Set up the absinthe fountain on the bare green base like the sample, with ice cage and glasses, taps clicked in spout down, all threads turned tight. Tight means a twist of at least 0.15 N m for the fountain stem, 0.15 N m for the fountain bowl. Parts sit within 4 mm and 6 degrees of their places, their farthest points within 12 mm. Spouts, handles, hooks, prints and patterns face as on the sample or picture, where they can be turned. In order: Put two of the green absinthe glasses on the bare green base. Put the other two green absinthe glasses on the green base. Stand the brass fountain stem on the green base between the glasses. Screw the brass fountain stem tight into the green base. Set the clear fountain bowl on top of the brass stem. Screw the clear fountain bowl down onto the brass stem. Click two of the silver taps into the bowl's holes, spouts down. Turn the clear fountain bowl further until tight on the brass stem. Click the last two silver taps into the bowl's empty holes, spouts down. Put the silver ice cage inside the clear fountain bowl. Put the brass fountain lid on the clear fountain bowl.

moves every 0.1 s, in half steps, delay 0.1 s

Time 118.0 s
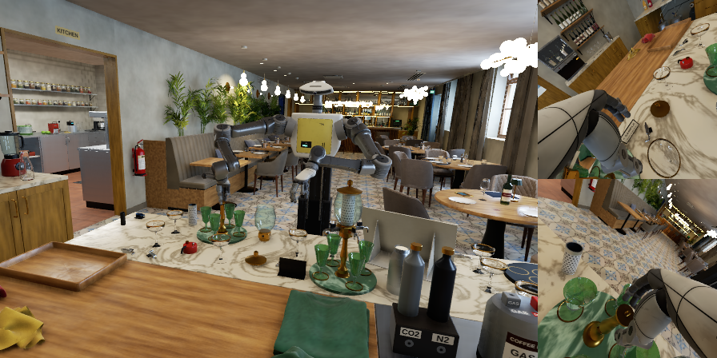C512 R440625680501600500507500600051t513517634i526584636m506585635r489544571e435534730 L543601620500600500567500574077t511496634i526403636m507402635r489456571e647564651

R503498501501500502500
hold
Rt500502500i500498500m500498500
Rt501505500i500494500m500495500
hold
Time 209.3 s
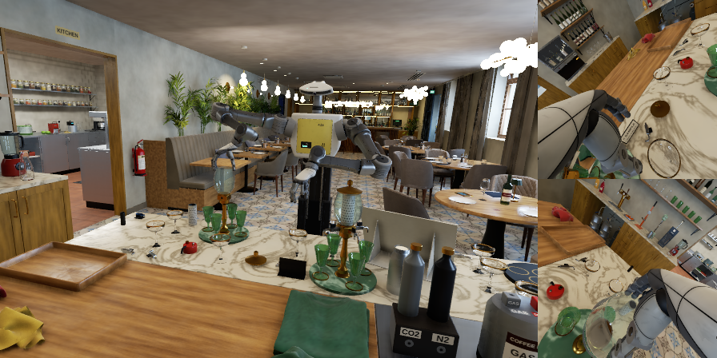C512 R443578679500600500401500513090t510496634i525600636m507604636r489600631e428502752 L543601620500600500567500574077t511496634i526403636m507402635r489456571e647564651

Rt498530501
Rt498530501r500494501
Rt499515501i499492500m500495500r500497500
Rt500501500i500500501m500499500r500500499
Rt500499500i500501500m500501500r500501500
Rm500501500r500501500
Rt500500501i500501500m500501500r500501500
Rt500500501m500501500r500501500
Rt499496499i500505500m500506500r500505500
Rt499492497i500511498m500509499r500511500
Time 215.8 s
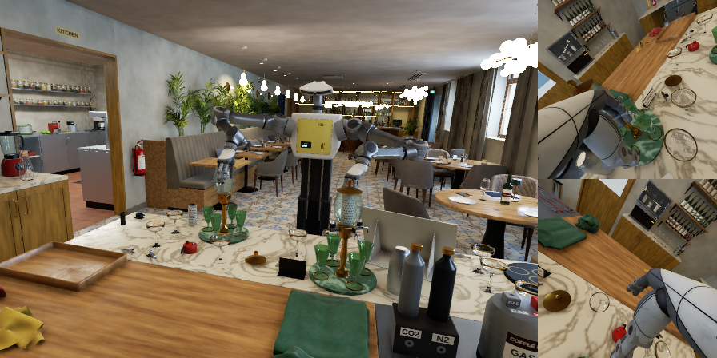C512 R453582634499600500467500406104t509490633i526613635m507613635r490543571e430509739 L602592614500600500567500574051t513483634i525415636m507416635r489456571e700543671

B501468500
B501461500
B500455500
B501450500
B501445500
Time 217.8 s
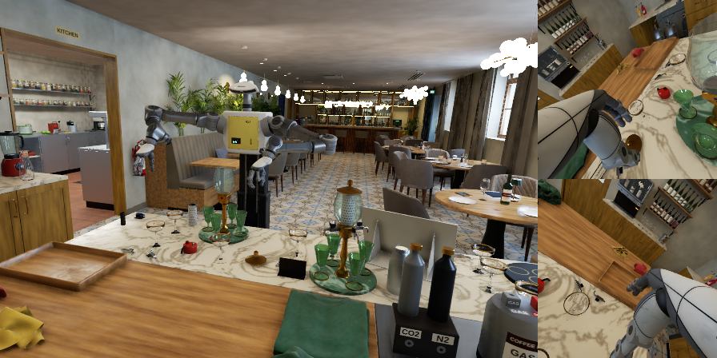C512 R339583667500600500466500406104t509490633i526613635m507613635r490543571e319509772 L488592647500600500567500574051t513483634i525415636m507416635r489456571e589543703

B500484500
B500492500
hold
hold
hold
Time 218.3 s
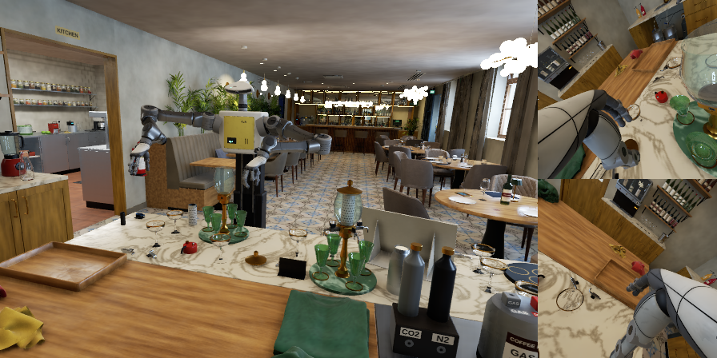C512 R334583669500600500466500406104t509490633i526613635m507613635r490543571e311509774 L483592649500600500567500574051t513483634i525415636m507416635r489456571e582543705

hold
hold
hold
R501504502 L501504502
R503512501e502518493 L503514501e497518497
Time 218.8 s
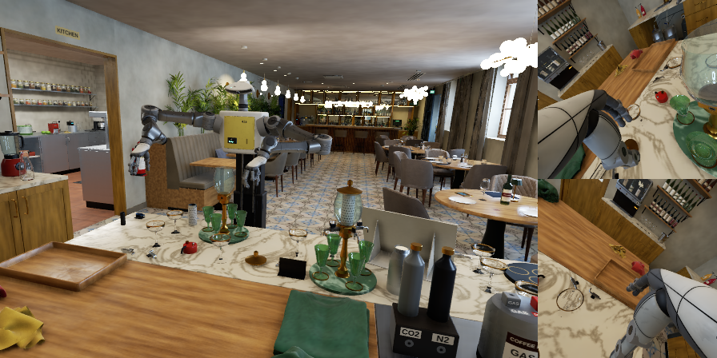C512 R334583669500600500466500406104t509490633i526613635m507613635r490543571e311509774 L483592649500600500567500574051t513483634i525415636m507416635r489456571e582543705

R503524501e502530495 L503524501e497530497
R501532502e502538495 L501532502e497538497
R501540502e502542495 L499540503e497542497
R500548504e502548495 L500548504e495548498
R501548504e502550493 L501548502e496550500
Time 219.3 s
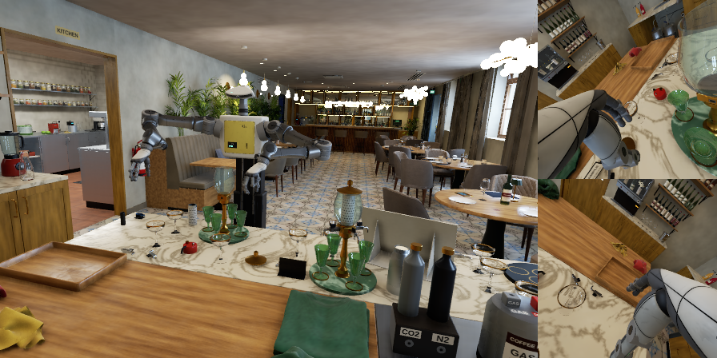C512 R334592669500600500466500406104t509490633i526613635m507613635r490543571e311517774 L483602649500600500567500574051t513483634i525415636m507416635r489456571e581551705

R501540502e502542493 L501540502e497542497
R501536502e502540495 L501536504e497540497
R501536504e502542495 L501538504e497542497
R501538504e502544495 L501540502e497544497
R501540502e502546495 L501542502e497544497
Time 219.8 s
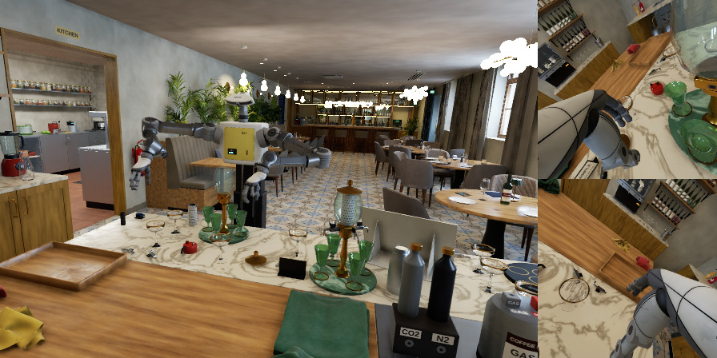C512 R334604669500600500466500406104t509490633i526613635m507613635r490543571e311528774 L483613649500600500567500574051t513483634i525415636m507416635r489456571e581562705

R501542502e502546495 L501542502e497544497
R501542502e502546495 L501542502e497546497
R501540502e502546495 L501540502e497546497
R501540502e502546495 L501540502e497546497
R501542502e502546495 L501540502e497546497
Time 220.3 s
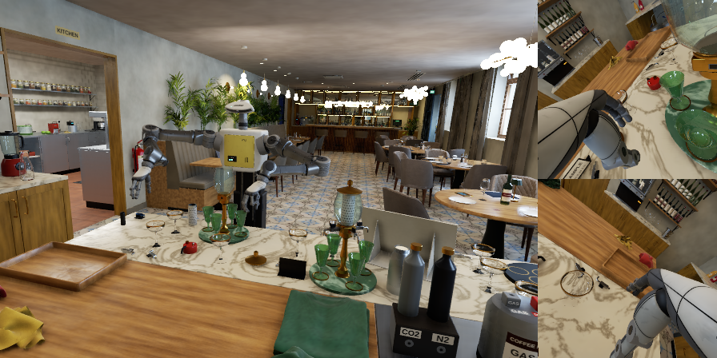C512 R334616669500600500466500406104t509490633i526613635m507613635r490543571e311540774 L483625649500600500567500574051t513483634i525415636m507416635r489456571e581574705

R501544502e502546495 L501544502e497546497
R501544502e502548495 L501544502e497548497
R501544504e500548496 L501544502e497548499
R501540504e500544496 L501540504e497544497
R501538502e502542495 L501538504e497542497
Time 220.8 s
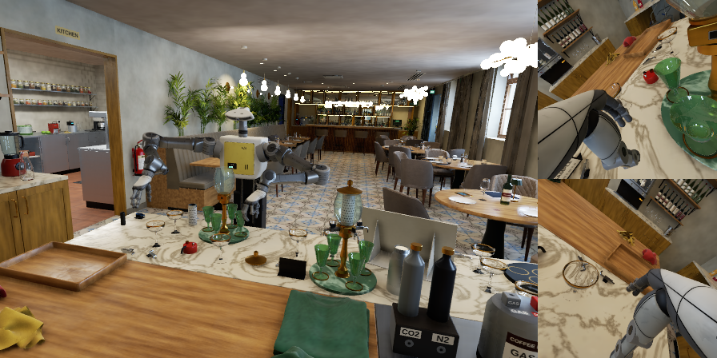C512 R334628669500600500466500406104t509490633i526613635m507613635r490543571e311553774 L483638649500600500567500574051t513483634i525415636m507416635r489456571e581587705

R501538502e502544495 L501540502e497544497
R501540502e500544496 L501540502e497544497
R501536502e500542496 L501534502e497540497
R501526502e501534497 L501526502e496534495
R501514502e501524497 L501516502e496524495
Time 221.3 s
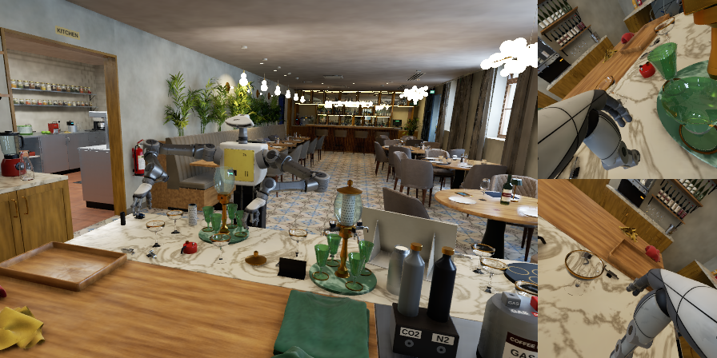C512 R334639669500600500466500406104t509490633i526613635m507613635r490543571e311564774 L483648649500600500567500574051t513483634i525415636m507416635r489456571e581598705

R501504502
R501500504
hold
hold
hold
R501500487t501505501i500497501m500496501 L510502487500494500500
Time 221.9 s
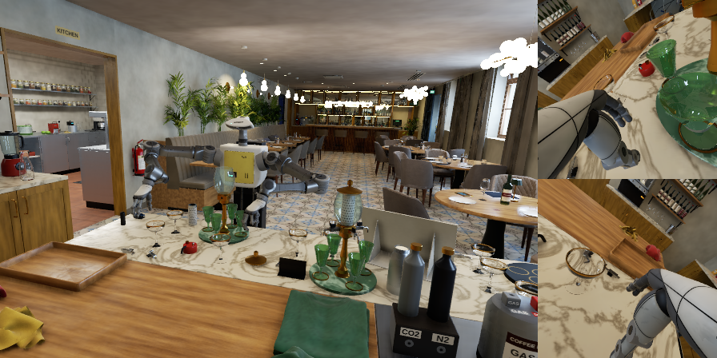C512 R334640669500600500466500406104t509490633i526613635m507613635r490543571e311567774 L483650649500600500567500574051t513483634i525415636m507416635r489456571e581601705

R501498470t501508501i500493501m500492501 L524502469500486500500
R504498449t502511500i500490500m500489500 L540504450500472500500
R505498431t502510500i500490500m500489500 L552506435500456500500
R506498418t502509500i500491500m500489500 L559506425500444500500
R506498412t501509500i500491500m500489500e543508419 L560504423499438498500
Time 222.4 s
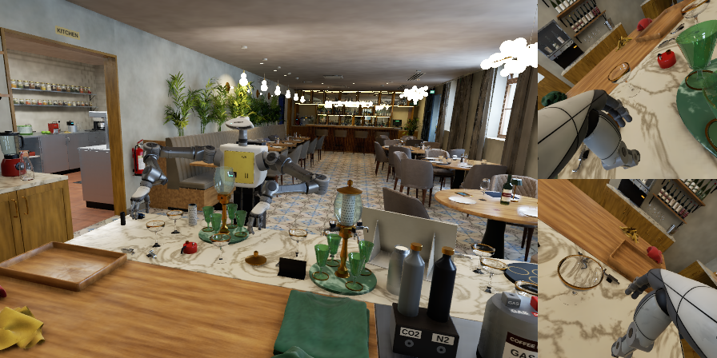C512 R335640658500600501467501406084t511502634i526602636m507602635r490543571e315569765 L491651638500600501551500586051t513483634i525415636m507416635r489456571e581602705

R505498410t502510500i500489500m500489500 L557504426497434499500
R505496410t502510500i500490500m500489500 L554504429497434499500
R505504410t501503500i500496500m500495500 L554504429497434499500e456516470
R504516412t500503500i500496500m500496500 L555504427499434498500
R505534421i500499500 L556504424499434498500
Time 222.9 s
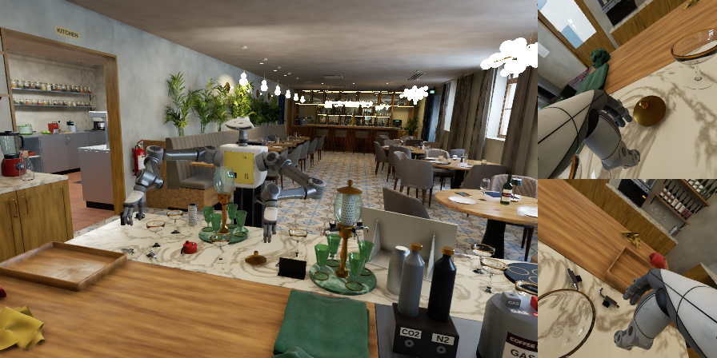C512 R336641633500600501467501406056t513515634i526588636m506586636r490543571e328572743 L506653617499600501492499600051t513483634i525415636m507416635r489456571e574607700

R503552432498498501500t500510499i499494499m500494499r500500498 L558506424499436498500
R502564456t500501500i500498500m500499500r499500500 L557512426497444497500
R500566478t500506499i500496499m500497499 L551520433497456497500
R498554494t499497500i500501500m500502500r500500501 L534526456497472499500
R499538503 L516528481497488499500
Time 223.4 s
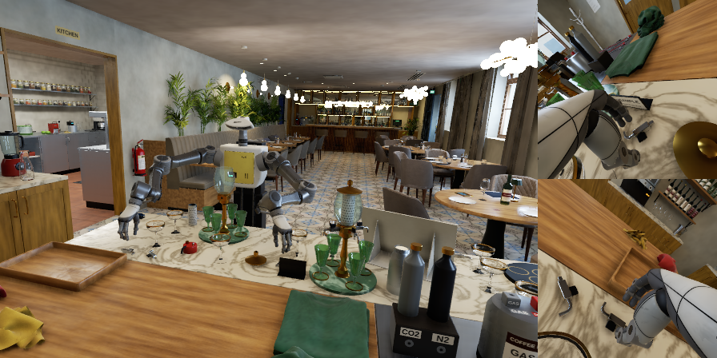C512 R337655617501600501468501405048t513519634i525584635m506583635r489543571e344585729 L522656596499600501442499582051t513483634i525415636m507416635r489456571e559610691

R500518506 L505518496
hold
L499500503499500498500
L499498503
hold
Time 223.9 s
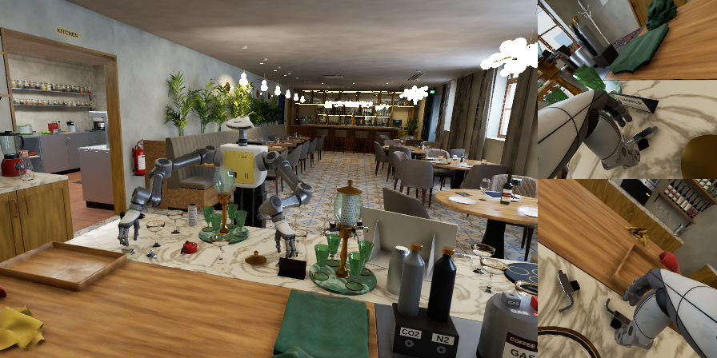C512 R337661617500600500468500405051t513517634i525585635m506584635r489543571e345588728 L524661593500600500438500579051t513483634i525415636m507416635r489456571e556612690

hold
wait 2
L497498503
R500496506
hold
L499496503
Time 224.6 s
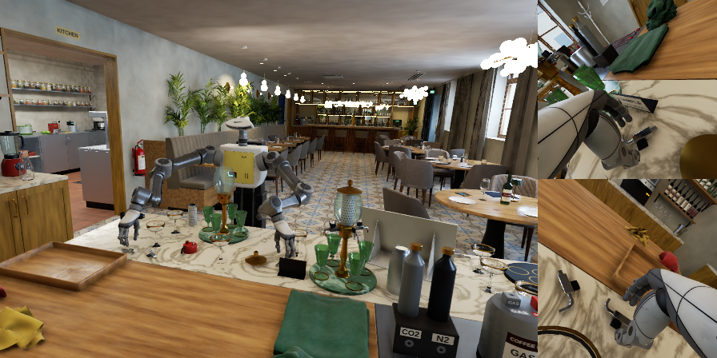C512 R337661617500600500467500405051t513517634i525585635m506584635r489543571e345588728 L524661593500600500438500578051t513483634i525415636m507416635r489456571e556612690

hold
hold
R499502503 L499502503500502500500
R496510501498502501500 L499508503500506500500
R494520502 L500518504498508501500
R496526501499502498500e523518487 L500526504498508501500e499506503
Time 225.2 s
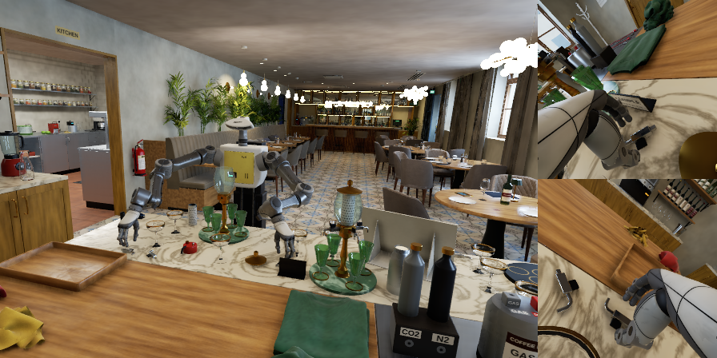C512 R336662616500600500467500406051t513517634i525585635m506584635r489543571e345589728 L523662593500600500440500580051t513483634i525415636m507416635r489456571e556613691

R499528503499502498500 L501528502
R499526503 L501524502
R500524504 L499520503
R500516506 L499514503
R500510506 L499512503
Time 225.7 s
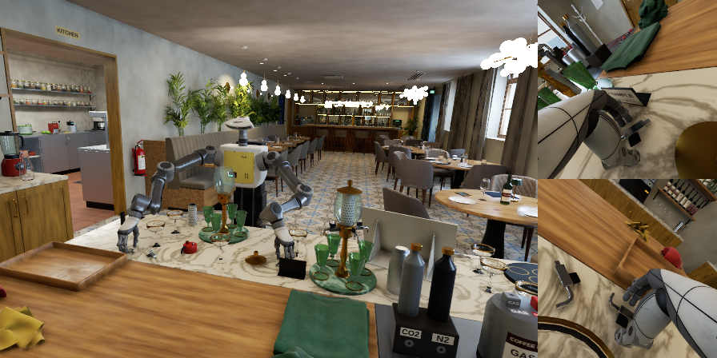C512 R336670616501600500466500406051t513517634i525585635m506584635r489543571e349594726 L523670593500600500443500582051t513483634i525415636m507416635r489456571e556615692

R500510506 L500508504
hold
R501500504 L501500502
hold
L499498503
